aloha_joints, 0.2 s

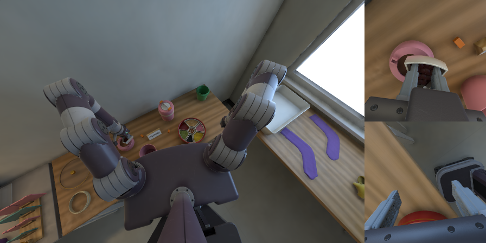R joints 44 44 32 110 -1 -6 -126, 262 -380 100, 0 0 -100, -99 12 0, 94. L joints 21 57 11 113 9 -2 -52, 366 304 95, 1 1 -100, -39 -92 -1, 27. Torso joints 834. Base. Camera 3 -14 909, 43 -10 -90, -23 -97 0
[0.360, 1.000, 0.191, 1.970, 0.157, -0.031, -0.914, 0.29, 0.764, 0.768, 0.558, 1.926, -0.016, -0.109, -2.195, 1.00, 0.834, 0.000, 0.000, 0.000]

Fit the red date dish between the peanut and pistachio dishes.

[0.165, 0.816, 0.514, 1.837, 0.105, -0.031, -0.475, 0.34, 0.765, 0.768, 0.558, 1.926, -0.024, -0.109, -2.189, 1.00, 0.834, 0.000, 0.000, 0.000]
